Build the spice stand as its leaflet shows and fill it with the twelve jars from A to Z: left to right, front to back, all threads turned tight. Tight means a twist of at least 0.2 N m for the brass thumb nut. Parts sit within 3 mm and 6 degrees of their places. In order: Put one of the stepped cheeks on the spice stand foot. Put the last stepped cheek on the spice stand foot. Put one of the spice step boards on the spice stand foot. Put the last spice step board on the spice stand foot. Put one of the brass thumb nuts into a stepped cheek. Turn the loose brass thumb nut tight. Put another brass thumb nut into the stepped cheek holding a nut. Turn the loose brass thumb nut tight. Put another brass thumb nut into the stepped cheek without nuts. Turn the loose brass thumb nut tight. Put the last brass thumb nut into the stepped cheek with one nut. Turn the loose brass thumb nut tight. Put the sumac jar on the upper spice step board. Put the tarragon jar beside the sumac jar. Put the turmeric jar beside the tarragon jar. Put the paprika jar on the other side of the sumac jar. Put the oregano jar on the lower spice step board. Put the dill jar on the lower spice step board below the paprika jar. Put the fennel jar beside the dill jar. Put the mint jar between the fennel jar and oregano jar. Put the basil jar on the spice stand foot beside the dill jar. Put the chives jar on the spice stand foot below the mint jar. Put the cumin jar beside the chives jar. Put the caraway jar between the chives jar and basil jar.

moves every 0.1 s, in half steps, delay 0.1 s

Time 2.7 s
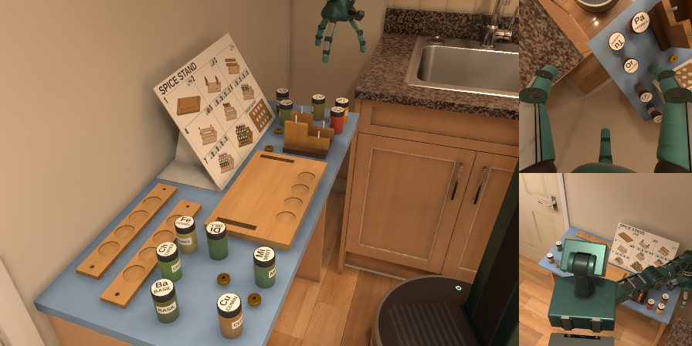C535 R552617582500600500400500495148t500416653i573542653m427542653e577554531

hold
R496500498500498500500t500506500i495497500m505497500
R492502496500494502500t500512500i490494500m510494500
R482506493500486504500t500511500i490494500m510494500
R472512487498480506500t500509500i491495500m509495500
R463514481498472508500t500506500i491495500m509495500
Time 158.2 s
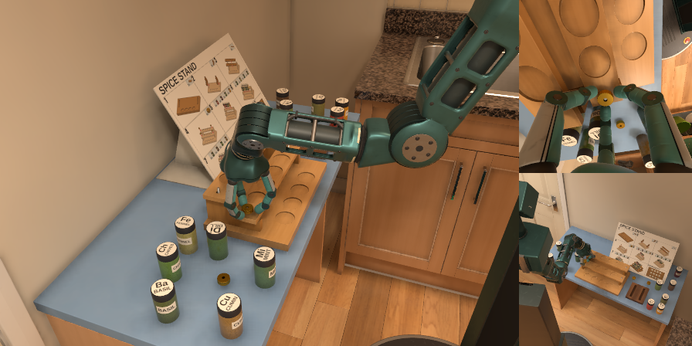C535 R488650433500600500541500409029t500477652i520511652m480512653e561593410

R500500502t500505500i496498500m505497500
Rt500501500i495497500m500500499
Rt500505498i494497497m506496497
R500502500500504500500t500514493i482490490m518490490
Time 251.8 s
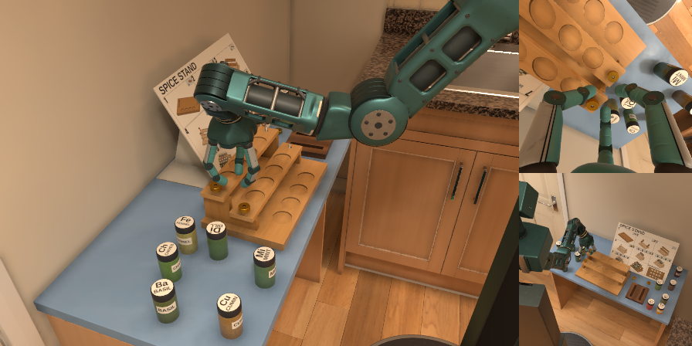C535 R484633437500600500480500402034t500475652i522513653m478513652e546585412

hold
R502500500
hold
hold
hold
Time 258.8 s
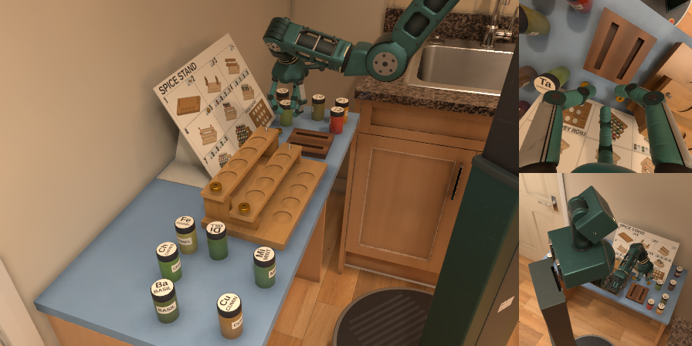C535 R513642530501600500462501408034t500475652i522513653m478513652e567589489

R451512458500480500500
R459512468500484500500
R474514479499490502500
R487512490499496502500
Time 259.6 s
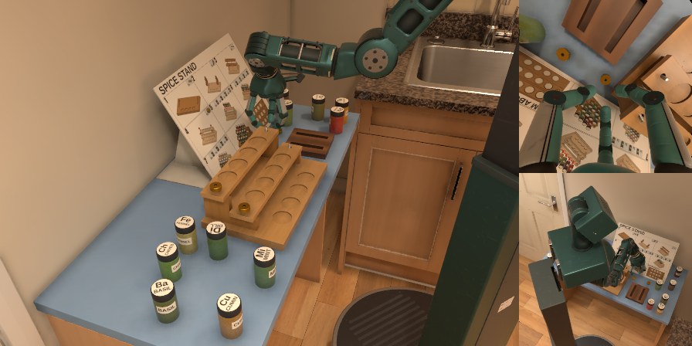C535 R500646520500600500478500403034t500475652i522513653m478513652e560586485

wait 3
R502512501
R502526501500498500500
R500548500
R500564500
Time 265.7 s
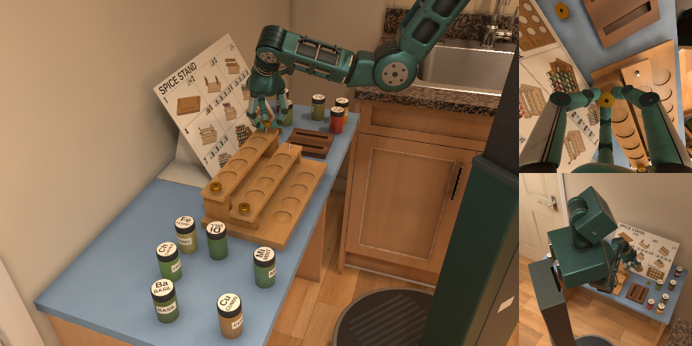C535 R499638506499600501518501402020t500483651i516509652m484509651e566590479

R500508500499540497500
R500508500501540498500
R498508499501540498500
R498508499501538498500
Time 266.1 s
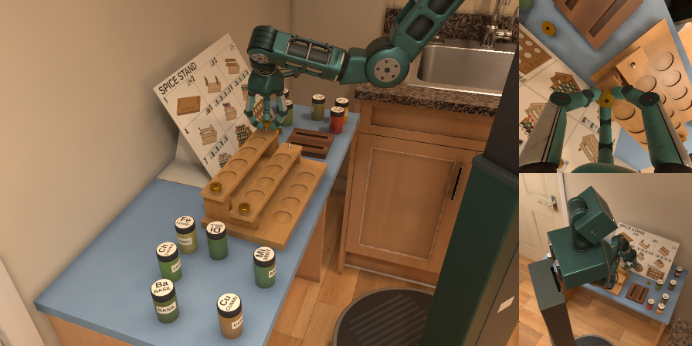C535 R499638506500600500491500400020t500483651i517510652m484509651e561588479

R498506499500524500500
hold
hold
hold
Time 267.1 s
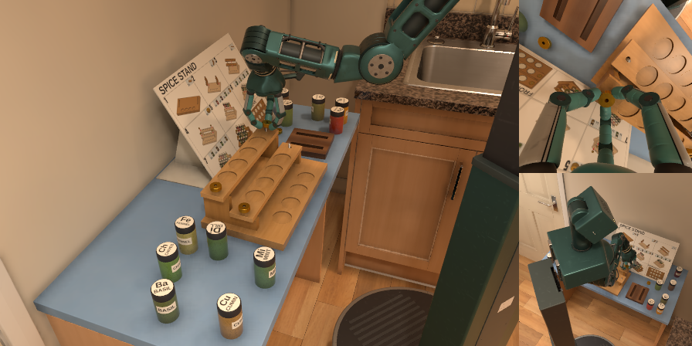C535 R499638506500600501477501403020t500483651i517510652m484509651e560587479

R501504498
R502504501
R503504503m510496496
Rm510496496
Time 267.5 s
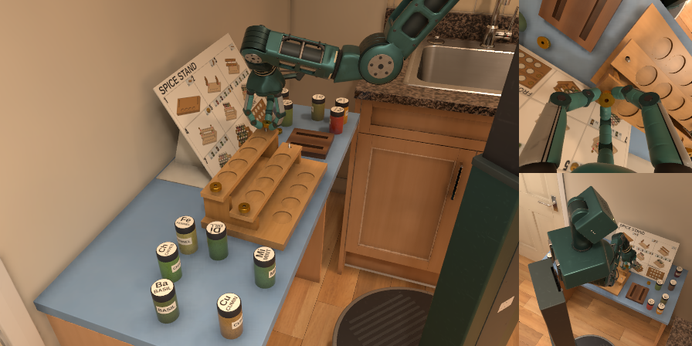C535 R499638505500600500477500403020t500483651i516510652m484509651e560587479

R501504503m510496496
R497504501m510496496
Rm510496496
R496504500m510496496
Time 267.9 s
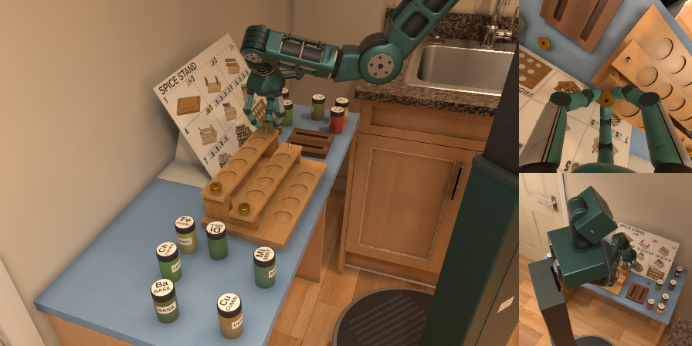C535 R499638506500600500477500403020t500483651i517510652m484509651e560587479

R496504498m510496496
R497504497m510496496
Ri488492494m511496496
R503498499m511496496
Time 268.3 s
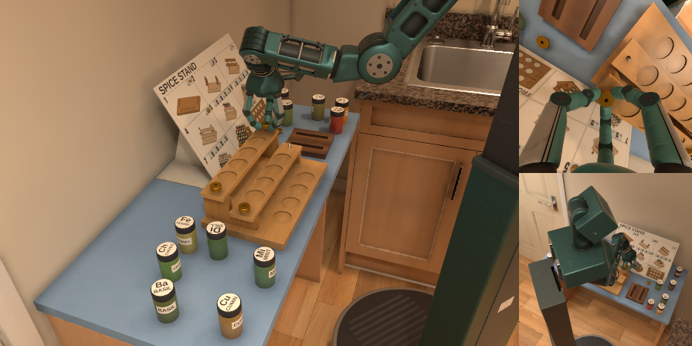C535 R498639505500600500477500403020t500483652i516509652m484509652e559586479

Ri488492494m511496495
R502500501i488492494m511496495
Rm511496495
Ri488493494m511496495
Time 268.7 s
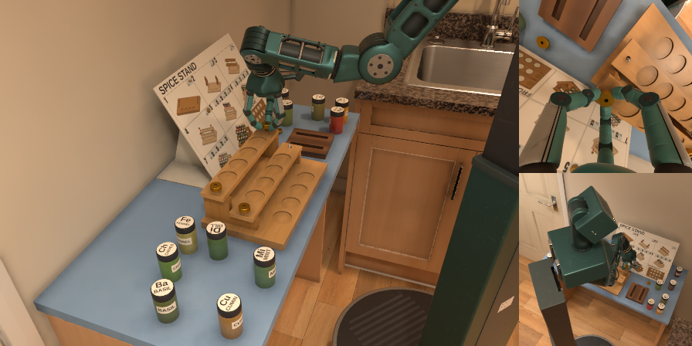C535 R499639505500600500477500403020t500483652i516509652m484509652e560587479

Rm511496495
Rm511497495
R502502501m511497495
R502504501m511497495
R500506500m511497495
R500506500m511497495
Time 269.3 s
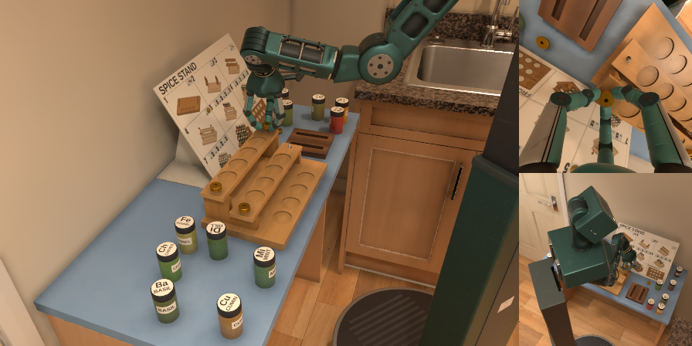C535 R499639506500600500477500403020t500483652i516509652m484509652e560587479

Ri488492494m511497495
R503502499m511497495
Rm511497495
Ri489493495m511496495
Rm512496495
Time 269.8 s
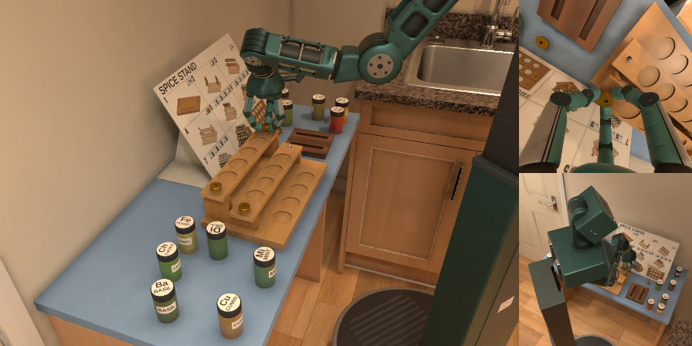C535 R499640506500600500477500403021t500482652i516509652m483510653e560587479

Rm512496495
Rm512496494
Rm512496494
Rt500504499i491495496m509497496
Rt500502500i497498499m503499499
Rt500499500i501500500m499500500
R500502500500498500500i501501500m499501500
R500500500t500498500i502501500m499501500
R500488500500492500500t500498500i502501500m498501500
R501476498500486500500t500497500i502501500
R500474500500476500500
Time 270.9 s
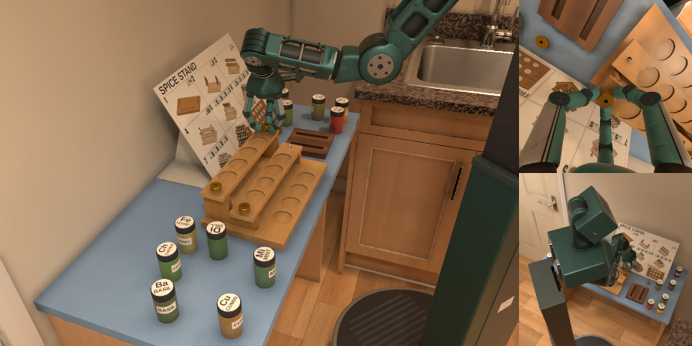C535 R499639506500600500481500402026t500480652i518511652m481511653e560587479

R500480500500468500500t500498500
R500490500500476500500i501501500
R500496500t500499500
hold
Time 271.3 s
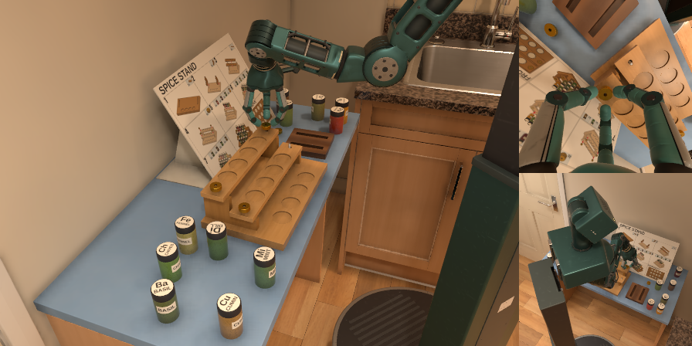C535 R499635505500600500497500400029t500477652i520511652m480511653e563588479

hold
Rt500503501i497499500m503499500
hold
Rt500503501
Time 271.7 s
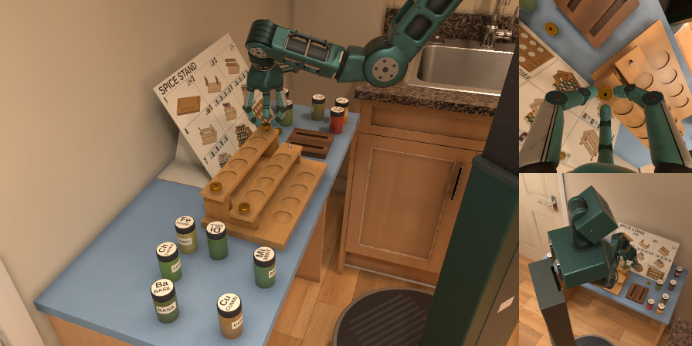C535 R499635505500600500497500400027t500478653i519511652m481511653e563588479

Rt500503501i497499501m503499501
Rt500504500m503499500
Rt500505499i497499500
Rt500506499i497499500m503498500
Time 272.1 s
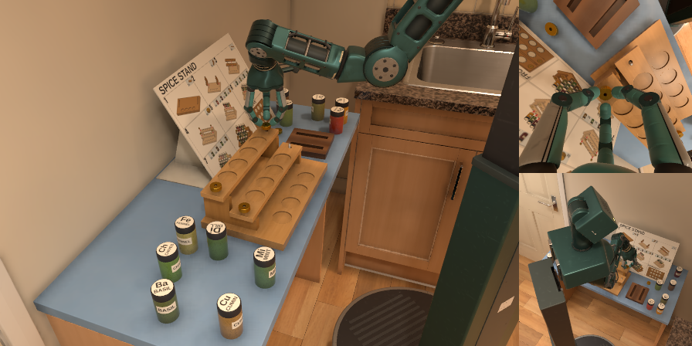C535 R499635505500600500497500400020t500483654i516509653m484509653e563588479

hold
Ri497499500m503498500
Ri497498500m504498499
Ri497498500
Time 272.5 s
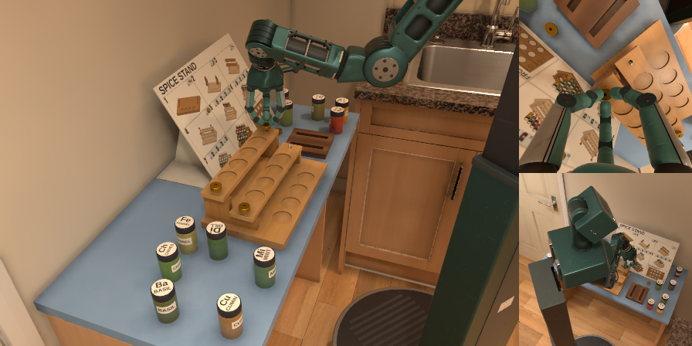C535 R499635505500600500497500400012t500488653i514508653m487508653e563588479

hold
R500500500500498500500
R500500500500486500500
R500500500500470500500
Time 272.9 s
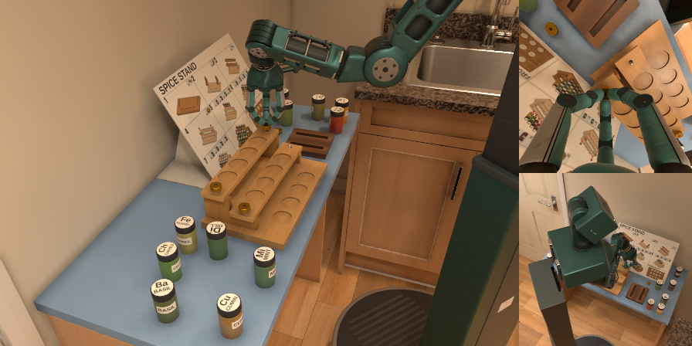C535 R499635505500600500499500400009t500488653i511507653m489506652e563589479

R502500501500448500500
R500500500500430500500i499500500
R502500501500422500500
R500500500499420502500
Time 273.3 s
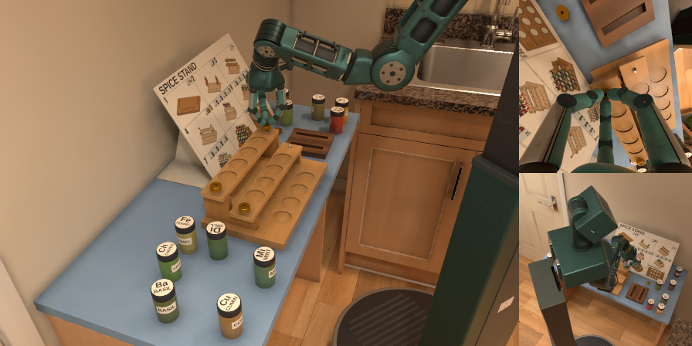C535 R499635505501600500531500405008t500488653i511506653m489506652e568591479

R500500500499418502500
R500502500500424500500
R502510501500450500500
R502516501500488500500
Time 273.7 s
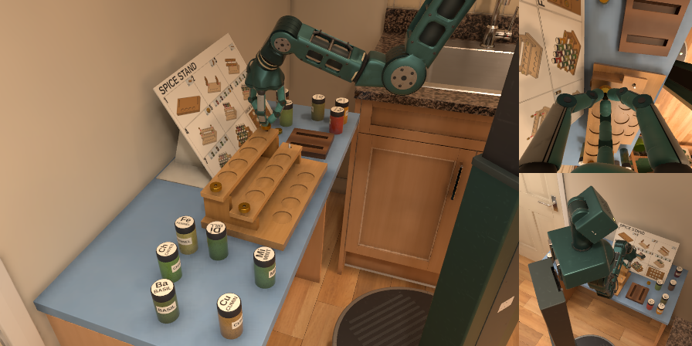C535 R499635505501600500580500440008t500488653i511506653m489506652e575594480

R502514501500544500500
R501514498498590499500
R500514500498614499500
R500514500501620498500i502501501
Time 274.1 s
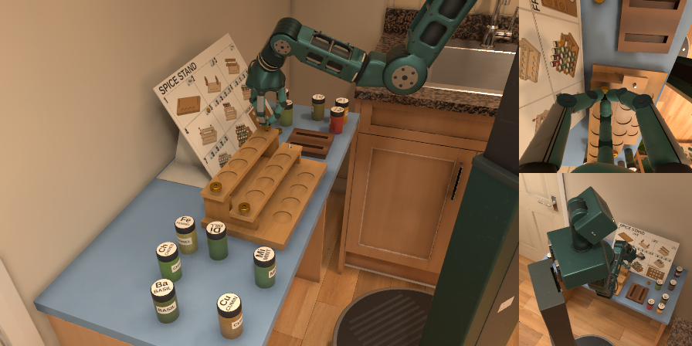C535 R499636505500600499554500416007t500488653i509505652m489506652e570592479

R498514499501620498500
R499512502501614498500
R499502502503576497500m499500501
R499494502503526497500
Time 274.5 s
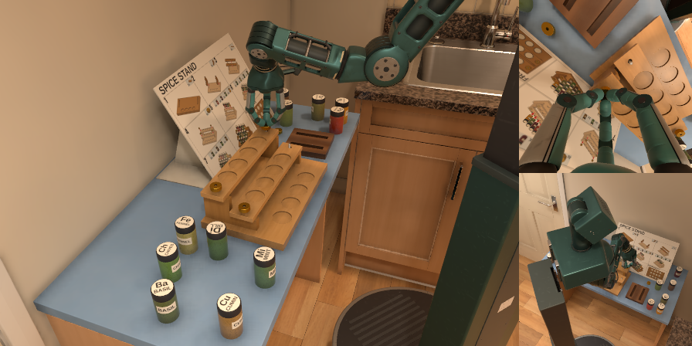C535 R499636505499600499478499402006t500488653i509505651m490506652e559586479

R499494502501462498500
R502496501500412500500
R504496500500388500500
R504496500500384500500
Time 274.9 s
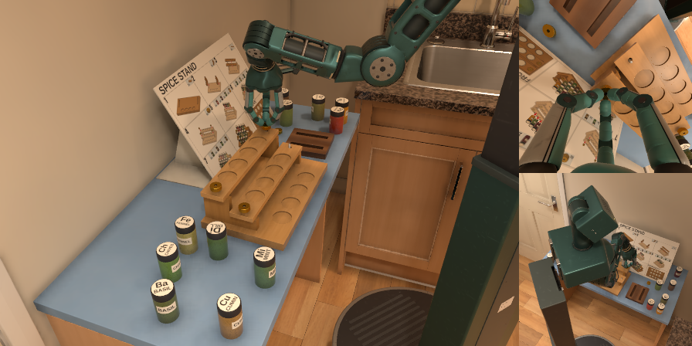C535 R498636505500600500502500400008t500488653i511506653m489506653e563589479

R501500503500382500500
R499504502500390500500
R499510502501428503500
R499516502501478503500
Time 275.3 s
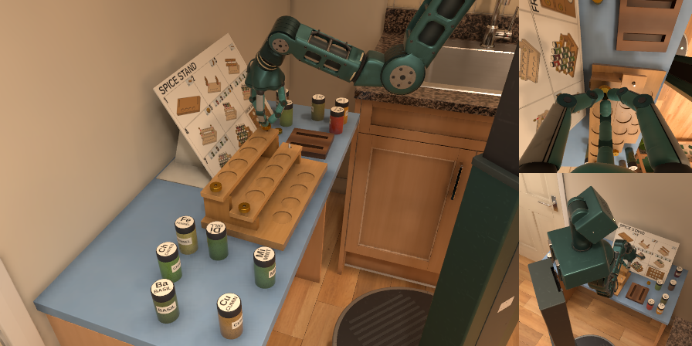C535 R499635505501600500579499438008t500488653i511506653m489506653e575594480

R502514501500542500500
R502514501498590499500
R500514500498614499500
R500514500501620498500t500501499i502501501
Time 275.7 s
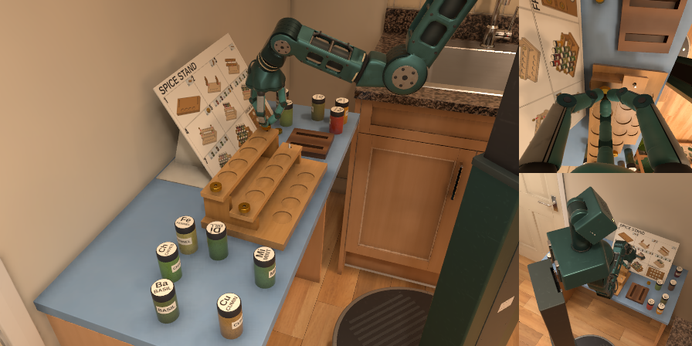C535 R499636505499600499554500416007t500487653i510506652m489506652e570592479

R500514500502622496500
R499512502502614496500t500502499m499500501
R501502503501576498500m499500501
R501494503503524499500
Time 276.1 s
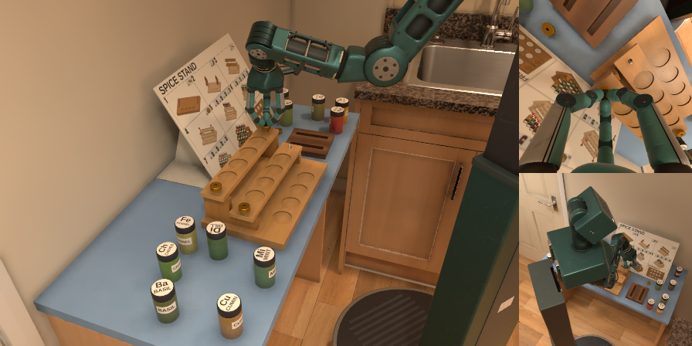C535 R499636505499600499478499402007t500487653i510506652m490506652e559586479

R501494503501462498500t500501500
R502496501501414498500
R504498500501388498500
R504498500502382501500
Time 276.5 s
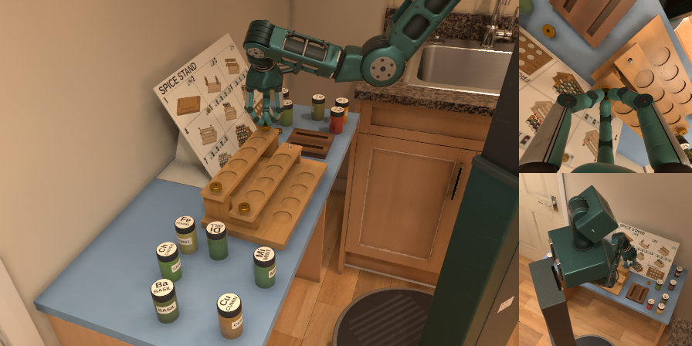C535 R498636505501600499512499401008t500488652i511507653m489506653e566590479

R502498501499382502500
R499502502499392502500
R497510503501430503500
R499518502502478501500
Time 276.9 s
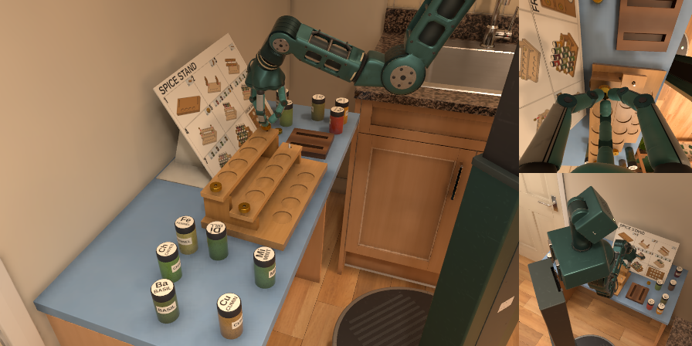C535 R499635505500600500579500438008t500488653i511507653m489506653e575594480

R503514499500540500500
R503514499498590499500
R500514500499616497500
R500514500499620497500i503501502m498501501
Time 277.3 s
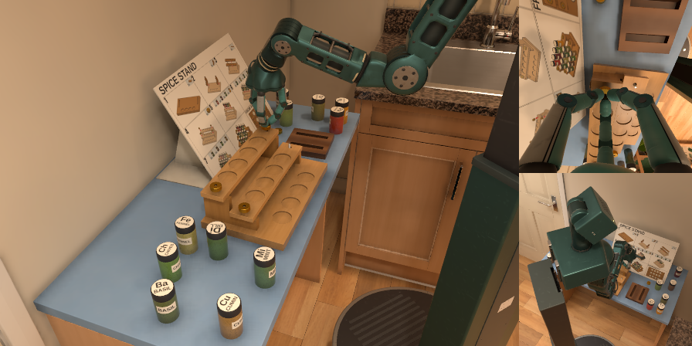C535 R499636505499600500554500416007t500488653i510506652m490506652e570592479

R500514500501620498500
R502512501501614498500
R501502503502576496500i503501502
R501494503502524496500
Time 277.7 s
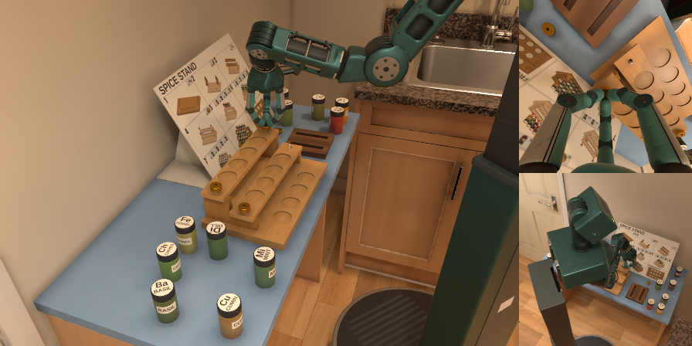C535 R499636505499600499478499402007t500488653i510506652m489506652e559586479

R499494502501462498500
R503496499500414500500
R504498500500388500500
R504498500502384501500
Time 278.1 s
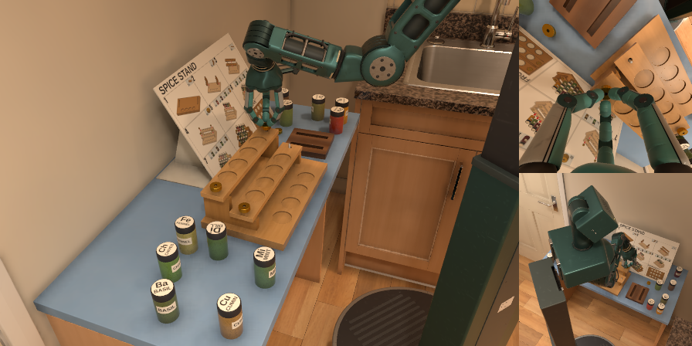C535 R498636505501600499513499401010t500488653i512507653m488507653e566590479

R502498501502384501500
R499502502499390502500
R498510504499428502500
R499518502499478502500
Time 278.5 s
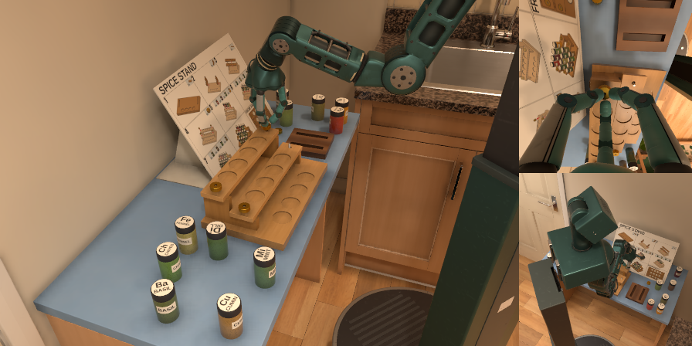C535 R499636505500600500579500439010t500488653i513507653m488507653e575594480

R502514501500542500500
R503512499500590500500t500499500
R501512498501614498500
R501512498499620497500
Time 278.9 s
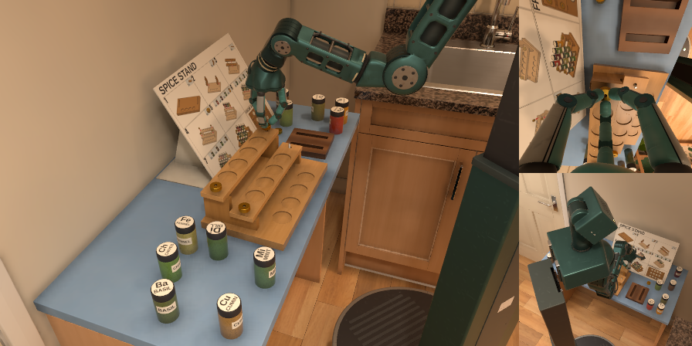C535 R499636505499600500554500416010t500488652i512507653m487507653e570592479

R500512500499622497500
R500510500501614498500t500498501
R502502501503574497500
R499494502502526496500
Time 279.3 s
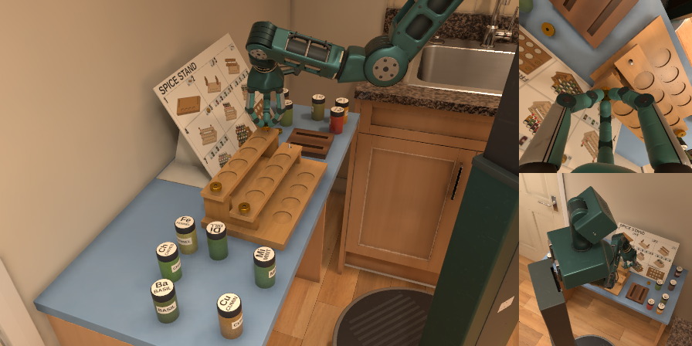C535 R499636505499600500478499402010t500488652i512507653m487507653e559586479

R499492502501462498500t500500501
R500494500500414500500t500501500
R504498500500388500500
R504498500500384500500
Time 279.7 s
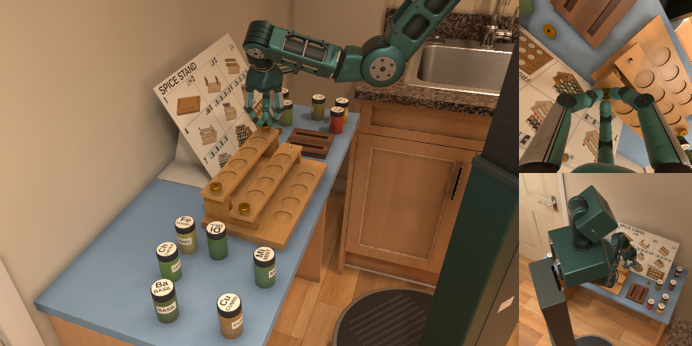C535 R498636505501600500513500401011t500487653i513508654m488507653e566590479

R504500502500384500500
R499500502499390502500
R498500504501428503500
hold
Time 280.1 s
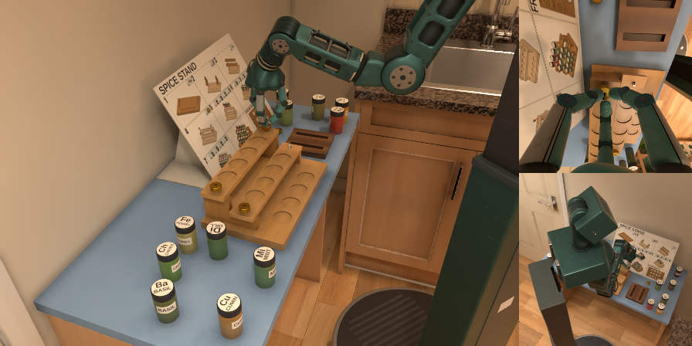C535 R498635505500600500579500439011t500488653i513508654m488507653e575594480

R502500501500496500500
hold
hold
R500510500
